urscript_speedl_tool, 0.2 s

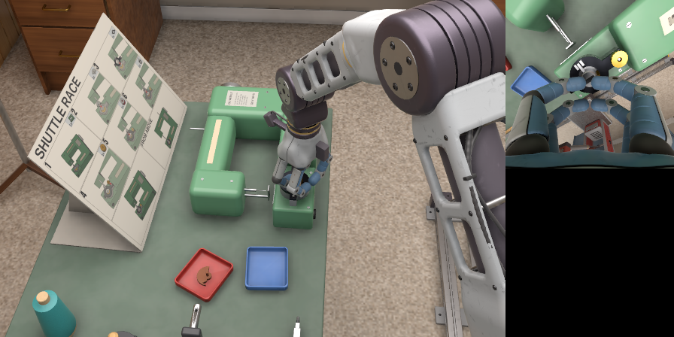R 56 903 759, 0 100 0, 67 0 74, 6, tips 18 -12 130, 18 10 130, -18 9 130, -18 -9 130. Base. Camera 999, -3 75 66, 100 4 0

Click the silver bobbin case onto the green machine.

speedl(in_tool([0.001, 0.000, 0.024, 0.00, 0.00, 0.00]), a=5)
rq_move(244)
set_thumb([0.000, 0.003, 0.005])
set_index([0.000, 0.004, 0.006])
set_middle([0.000, 0.011, 0.006])
set_ring([0.000, -0.011, 0.006])
set_base([0.000, 0.000, 0.00])
